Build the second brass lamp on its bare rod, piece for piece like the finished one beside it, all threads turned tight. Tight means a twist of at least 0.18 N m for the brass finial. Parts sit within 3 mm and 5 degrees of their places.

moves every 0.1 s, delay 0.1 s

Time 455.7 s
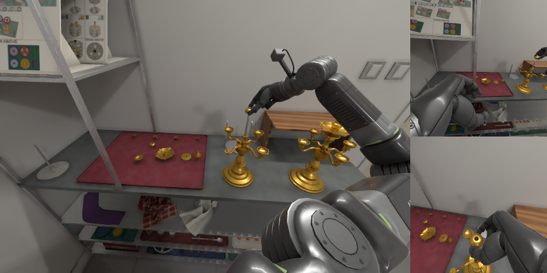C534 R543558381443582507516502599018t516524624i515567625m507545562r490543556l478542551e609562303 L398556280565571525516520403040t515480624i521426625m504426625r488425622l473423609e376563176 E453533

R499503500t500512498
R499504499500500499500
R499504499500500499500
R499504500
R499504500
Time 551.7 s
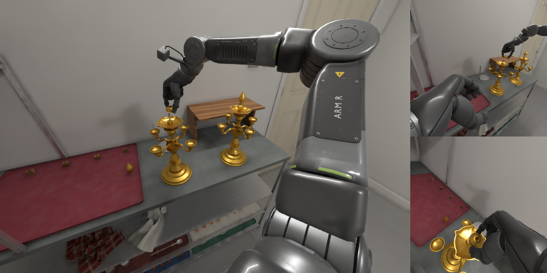C534 R467557382485598485434501575018t516524624i516568625m506545562r490542556l478542551e558509331 L398556280565571525516519403040t515480624i521426625m504426625r488425622l473423609e377563176 E453533

R491500504500501500500
hold
hold
R501499499501500501500
hold
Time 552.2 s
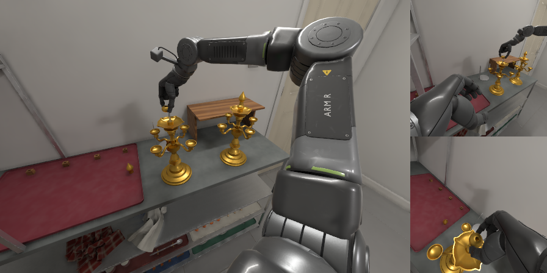C534 R464558383485598486435501576018t516524624i516568625m506545562r490542556l478542551e556509332 L398556280565571525516520403040t515480624i521426625m504426625r488425622l473423609e377563176 E453533

hold
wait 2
R502498498
R503497498
R504497498
hold
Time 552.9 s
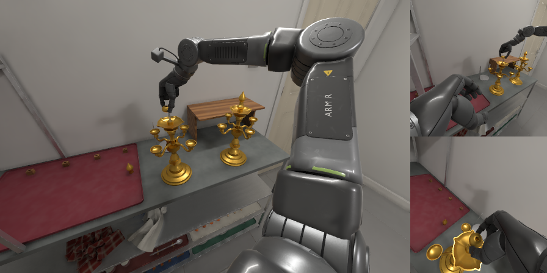C534 R465558383485598486435501576018t516524624i516568625m506545562r490542556l478542551e556509332 L398556280565571525516519403040t515480624i521426625m504426625r488425622l473423609e377563176 E453533

hold
hold
R501499499500500499500
R501500499
R502501499500500498500
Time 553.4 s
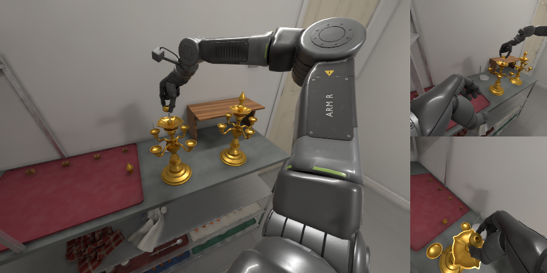C534 R465558383486598486435501576018t516524624i516568625m506545562r490542556l478542551e556508331 L398556280565571525516519403040t515480624i521426625m504426625r488425622l473423609e377563176 E453533

R503502499500500497500
R503502499
R502503499
R501504499
R501505499
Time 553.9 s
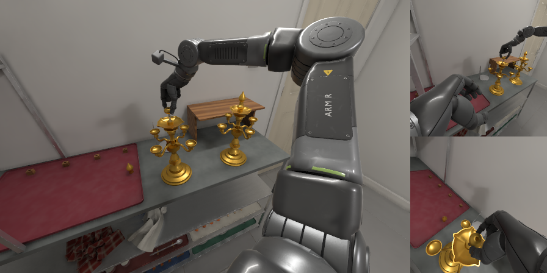C534 R466560383488598486435503576018t516524624i516568625m506545562r490542556l478542551e556509332 L398556280565571525516519403040t515480624i521426625m504426625r488425622l473423609e377563176 E453533

hold
hold
hold
R501503499
R501508499
R501512499
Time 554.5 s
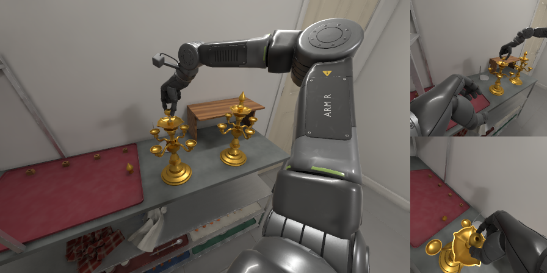C534 R467562383488598486435503576018t516524624i516568625m506545562r490542556l478542551e556509332 L398556280565571525516519403040t515480624i521426625m504426625r488425622l473423609e377563176 E453533

R500513499
R500511499
R501508499t500509498i501492498e498498499
Rt500503500i500497500e499497498
R500499498t500499500i500501500
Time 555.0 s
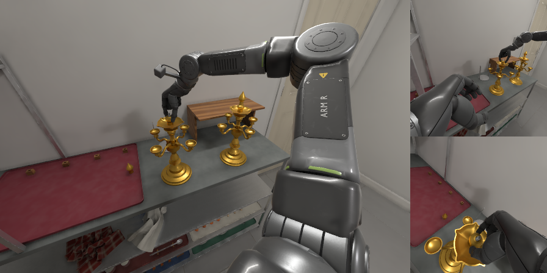C534 R467568383488598486435503576018t516524624i516569625m506545562r490542556l478542551e556509332 L398556280565571525516519403040t515480624i521426625m504426625r488425622l473423609e377563176 E453533

Rt500499500i500501500
Rt500498500i500502500
R501499499t500498500i500502500
Rt500495500i500505500m500499502r500499501l500499501
Rt500496500i500504500m500499505r500497503l500500503
Rm500499506r500498506l500499504
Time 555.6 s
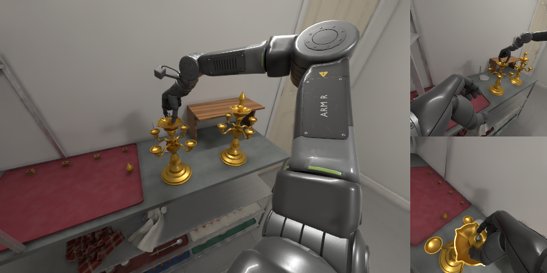C534 R466568383488598486435503576025t515519625i515574625m506545564r490542557l478541552e556510332 L398556280565571525516519403040t515480624i521426625m504426625r488425622l473423609e377563176 E453533

Ri500501500m500500506
Rm500500506r500500503l501498504
Rm500500505r500500502
Rr500500502l501499503
Rr500500502
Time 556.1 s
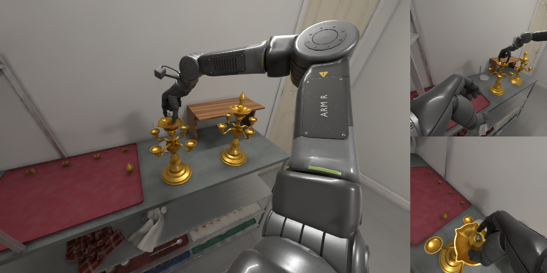C534 R467568383488598486435503576027t515517625i515575625m506544573r490540563l479539558e556510332 L398556280565571525516519403040t515480624i521426625m504426625r488425622l473423609e377563176 E453533

Rm500500501r500500502l500500502
R501498500r500500502
R505495503
R510491507
R516485512
R519481515
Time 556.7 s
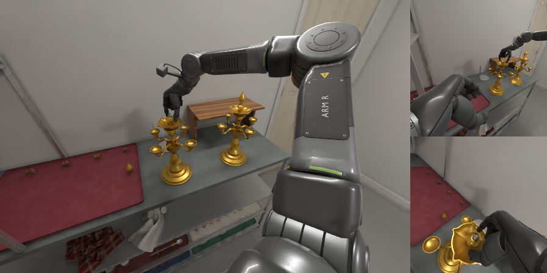C534 R469566385488598486435503576027t515517625i515575625m506544574r490540566l478539560e558511333 L398556280565571525516519403040t515480624i521426625m504426625r488425622l473423609e377563176 E453533

R516483512
R511489507
R505494503
hold
R500499499
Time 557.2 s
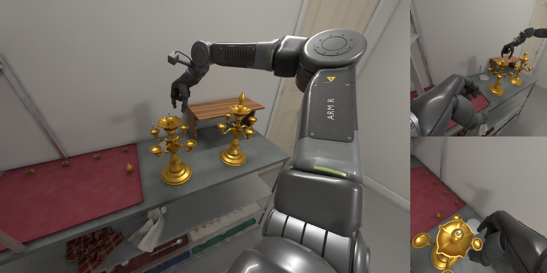C534 R475560390488598486435503576027t515517625i515575625m506544574r490540566l478539560e560512333 L398556280565571525516519403040t515480624i521426625m504426625r488425622l473423609e377563176 E453533

hold
hold
hold
Re502504502
Re505513507
Re506520511
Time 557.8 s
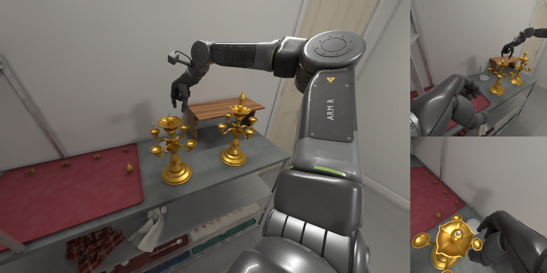C534 R475560390488598486435503576027t515517625i515575625m506544574r490540566l478539560e561515334 L398556280565571525516520403040t515480624i521426625m504426625r488425622l473423609e377563176 E453533

Re506522511
Re504521511
Re503521510
Re503521509
Re501520509
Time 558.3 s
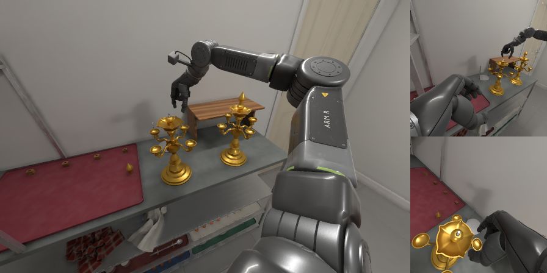C534 R475560390488598486435503576027t515517625i515575625m506544574r490540566l478539560e564526340 L398556280565571525516519403040t515480624i521426625m504426625r488425622l473423609e377563176 E453533

Re500518508
Re499518507
Re498518507
Re497517507
Re497515506
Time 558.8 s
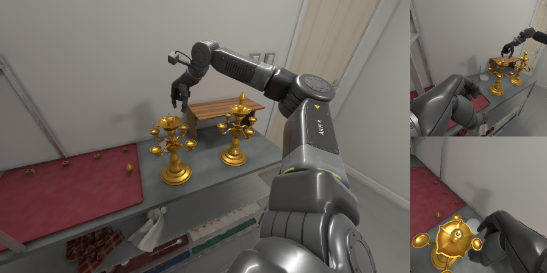C534 R475560390488598486435503576027t515517625i515575625m506544574r490540566l478539560e563536343 L398556280565571525516519403040t515480624i521426625m504426625r488425622l473423609e377563176 E453533

Re497514505
Re496514505
Re496516505
Re495514505
hold
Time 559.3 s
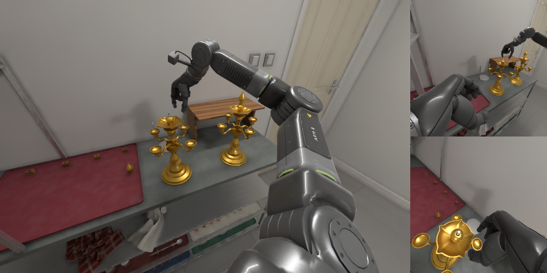C534 R475560390488598486435503576027t515517625i515575625m506544574r490540566l478539560e561543346 L398556280565571525516519403040t515480624i521426625m504426625r488425622l473423609e377563176 E453533

hold
hold
hold
R503497495501500500500
R506494491501501500500
R512491484e515494493
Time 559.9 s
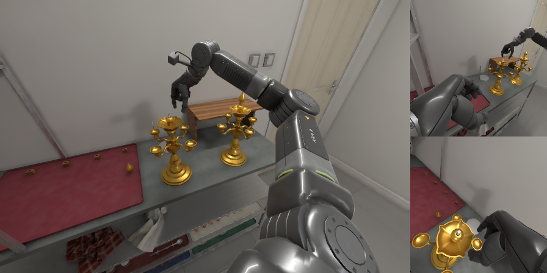C534 R476560389488598486435503576027t515517625i515575625m506544574r490540566l478539560e562544346 L398556280565571525516519403040t515480624i521426625m504426625r488425622l473423609e377564175 E453533

R518488476501502499500e521493490
R524488469502503499500e527496487
R526489465502503499500e528499486
R528492463501502499500e528505486
R528494462501502499500e525512488
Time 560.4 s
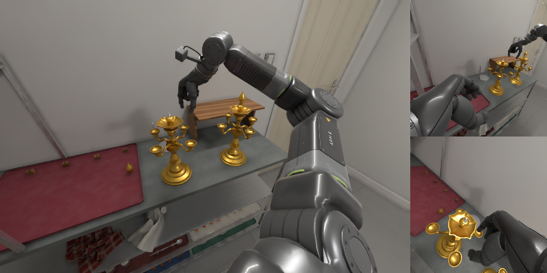C534 R486555375489599490438501579027t515517625i515575625m506544574r490540566l478539560e576543339 L398556280565571525516519403040t515480624i521426625m504426625r488425622l473423609e377563176 E453533

R525496465501503499500
R522497470
R516497479500501500500
R510498486500501500500
R504499493
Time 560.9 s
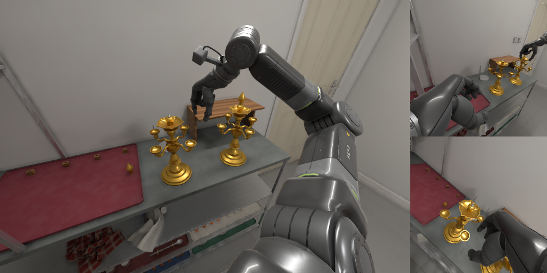C534 R498554361488599492442499581027t515517625i515575625m506544574r490540566l478539560e583549335 L398556280565571525516520403040t515480624i521426625m504426625r488425622l473423609e376564176 E453533

R501499498500500499500
hold
hold
hold
hold
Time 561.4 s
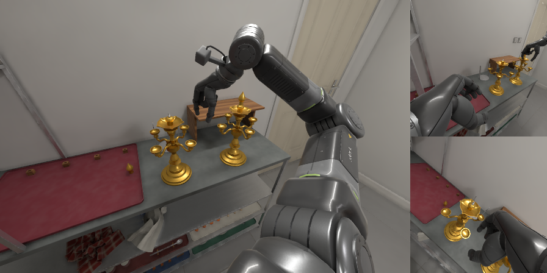C534 R498554360489599492442500581027t515517625i515575625m506544574r490540566l478539560e584549335 L398556280565571525516520403040t515480624i521426625m504426625r488425622l473423609e377564176 E453533

R499499499
hold
R499500499
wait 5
R500499500
R501499500500501500500
R502499500
R503499500500501500500
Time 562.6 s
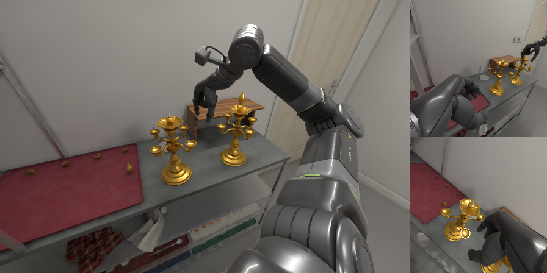C534 R499554360489599492442500582027t515517625i515575625m506544574r490540566l478539560e584549335 L398556280565571525516520403040t515480624i521426625m504426625r488425622l473423609e377564176 E453533

R504499501499502500500
R504500501499502501500
R505500501500502501500
R505500501500502501500e505501496 Le499500500
R505500502499502500500e505501497
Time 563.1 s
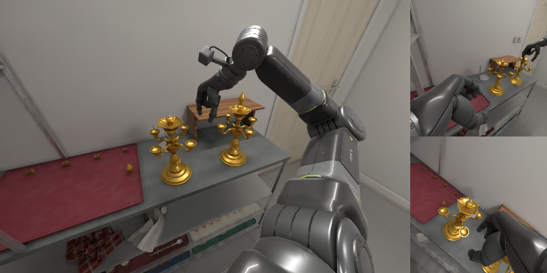C534 R501554361488599492445500584027t515517625i515575625m506544574r490540566l478539560e585550334 L398556280565571525516519403040t515480624i521426625m504426625r488425622l473423609e377563176 E453533

R505500502499503501500e504502496
R505502501499503501500e503503497
R505502501499502501500e504506497
R504503501498502501500e502505498
R504503502498502501500e502506498
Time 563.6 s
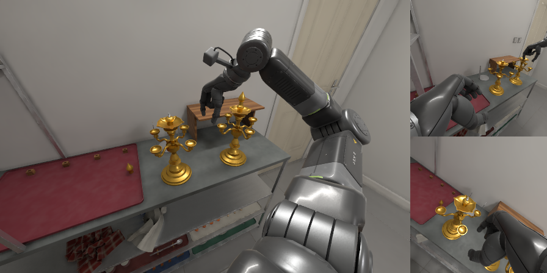C534 R504556362485598490449501586027t515517625i515575625m506544574r490540566l478539560e587552333 L398556280565571525516520403040t515480624i521426625m504426625r488425622l473423609e376563176 E453533

R503503501498502501500e502506499
R502503500498502502500
R501503500
R500503500498501502500
R498504499498501502500e501505500
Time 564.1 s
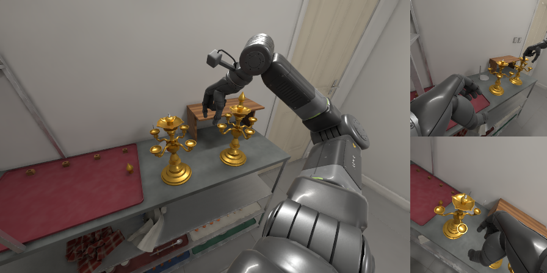C534 R505558362482597487451502587027t515517625i515575625m506544574r490540566l478539560e588556332 L398556280565571525516520403040t515480624i521426625m504426625r488425622l473423609e376563176 E453533

R497504499498501502500e500504500
R495503498498500502500e500502500
R494502498498499502500e500500500
R492502497e499498500
R491502496499499501500e499496501
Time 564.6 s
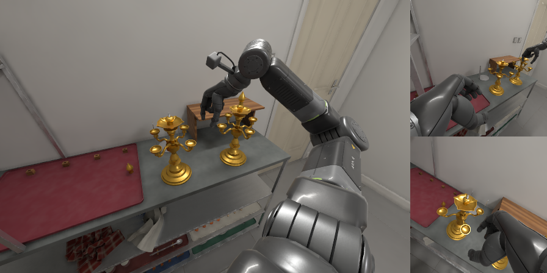C534 R502559361479596484451504587027t515517625i515575625m506544574r490540566l478539560e588556332 L398555280565571525516520403040t515480624i521426625m504426625r488425622l473423609e376563176 E453533

R490501496499498501500e499494501
R490500496499498501500e499492501
R489500495499498500500e498490500
R489499495500497500500
R488497495
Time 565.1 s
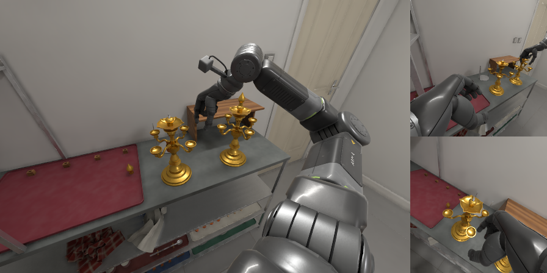C534 R496561359479596482448505585027t515517625i515575625m506544574r490540566l478539560e587552333 L398556280565571525516520403040t515480624i521426625m504426625r488425622l473423609e376564176 E453533

R488497494500498500500e500480497
R488497494501497499500e507452483
R490494495
R492494495502499499500
R491496494502498499500
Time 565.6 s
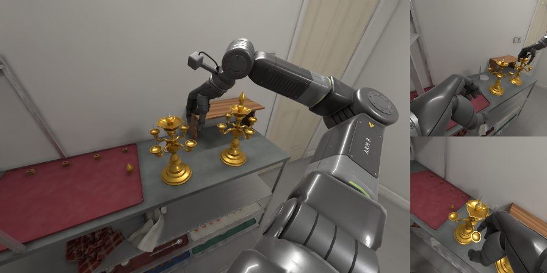C534 R491559357481597483445504583027t515517625i515575625m506544574r490540566l478539560e588535328 L398556280565571525516520403040t515480624i521426625m504426625r488425622l473423609e377563176 E453533

R490497495502498499500
R492495496502498498500
R493495496502499498500e522534492
R494495496503499498500
R493494495
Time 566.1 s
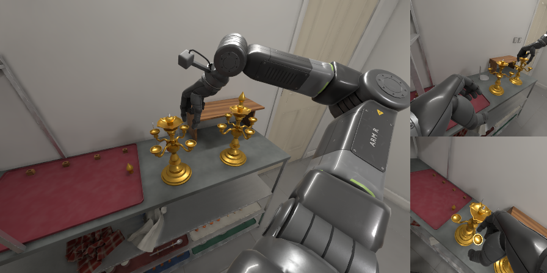C534 R487557355484598486442503581027t515517625i515575625m506544574r490540566l478539560e585527326 L398556280565571525516519403040t515480624i521426625m504426625r488425622l473423609e377563176 E453533

R494494496503499498500
R496495497
R497495498502500499500
R498496498502500499500
R498497498502500499500
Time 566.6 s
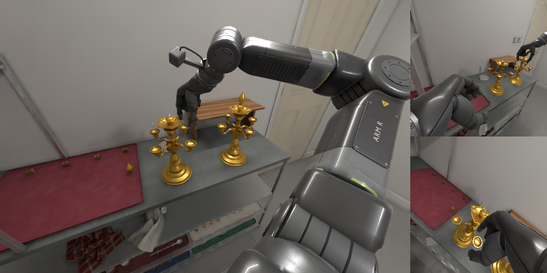C534 R485555354487599490441501581027t515517625i515575625m506544574r490540566l478539560e583521325 L398556280565571525516520403040t515480624i521426625m504426625r488425622l473423609e377563176 E453533

R499497499502500499500
R499497499
R499498499501500499500
hold
hold
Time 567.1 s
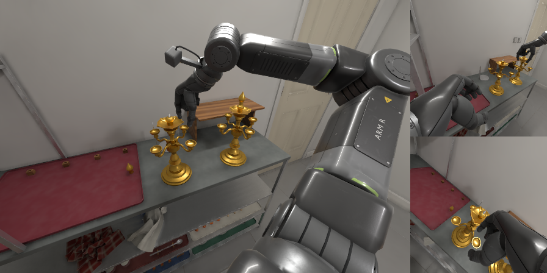C534 R485554354489599492441500581027t515517625i515575625m506544574r490540566l478539560e582519325 L398556280565571525516520403040t515480624i521426625m504426625r488425622l473423609e377563176 E453533

R500498499
hold
hold
hold
R505501500500502500500
R512504501500505501500
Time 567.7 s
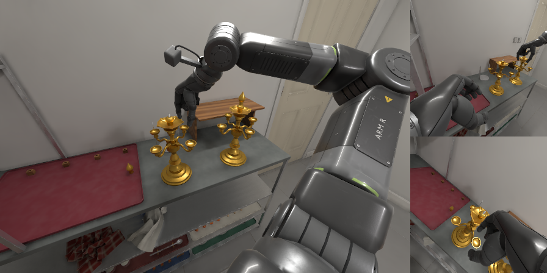C534 R485554354489599492442500581027t515517625i515575625m506544574r490540566l478539560e582520324 L398556280565571525516520403040t515480624i521426625m504426625r488425622l473423609e377563176 E453533

R522508502499509502500
R530510502499511502500
R531510502499512502500
R528510501499511501500e510554512
R525510501499510501500e494574525
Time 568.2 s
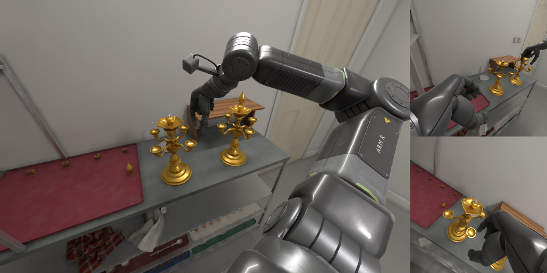C534 R497558355483598493457499590027t515517625i515575625m506544574r490540566l478539560e590541327 L398556280565571525516520403040t515480624i521426625m504426625r488425622l473423609e376563176 E453533

R524509502500509501500e475589531
R524509502500510501500e469577523
R525511501499511500500e482550507
R528511500498511500500e499529494
R530510500499511501500e513518485
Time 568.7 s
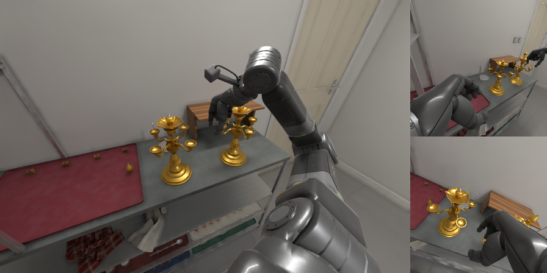C534 R510564355478598495474499597027t515517625i515575625m506544574r490540566l478539560e581576335 L398556280565571525516519403040t515480624i521426625m504426625r488425622l473423609e377563175 E453533

R529509501499511501500e520511481
R521507501499508500500e518504484
R512504501500505500500e511502490
R505502500
R501499500500501499500
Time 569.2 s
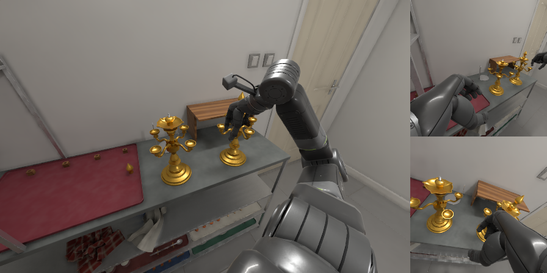C534 R521568356475597497488500599027t515517625i515575625m506544574r490540566l478539560e587580329 L398556280565571525516520403040t515480624i521426625m504426625r488425622l473423609e376563176 E453533

hold
R499499499
R498502498
R496506497499498501500e503505496
R492514496498497503500e506510491
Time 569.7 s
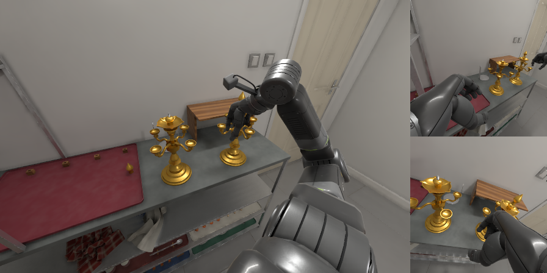C534 R521568356476597497489500599027t515517625i515575625m506544574r490540566l478539560e588580328 L398556280565571525516520403040t515480624i521426625m504426625r488425622l473423609e376563176 E453533

R486526493496495506500e508517484
R481535490495493507500e506527481
R478541488494492508500e502535479
R476544487494491509500e499539476
R476545487494491510500e498539472
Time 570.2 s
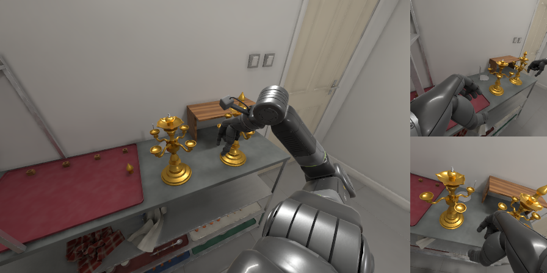C534 R512585351466593486477507597027t515517625i515575625m506544574r490540566l478539560e590595318 L398556280565571525516520403040t515480624i521426625m504426625r488425622l473423609e376563176 E453533

R476545487494491510500
R476545487494491509500
R474542488495492508500
R470536488496494505500
R465525487498497501500e485510506
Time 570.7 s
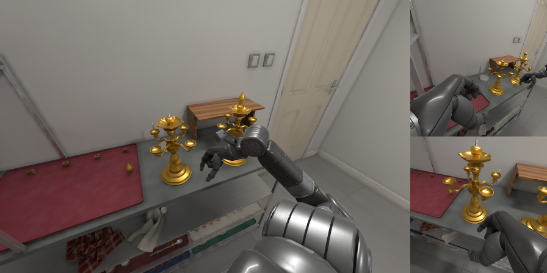C534 R498608344455584470460512591027t515517625i515575625m506544574r490540566l478539560e587609306 L398556280565571525516520403040t515480624i521426625m504426625r488425622l473423609e376563176 E453533

R458510487500500495500e475499532
R455499488503503491500e466487551
R458493490504504490500e462479556
R463493491504504490500e455482549
R466493492503504490500
